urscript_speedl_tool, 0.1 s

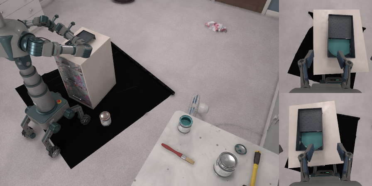R -568 1269 1654, 31 83 47, 83 1 -56, 70. L -720 1273 1761, 33 83 45, 82 -1 -57, 70. Base. Camera 1399, -1 77 63, 100 1 0

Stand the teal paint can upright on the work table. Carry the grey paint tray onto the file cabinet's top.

halt
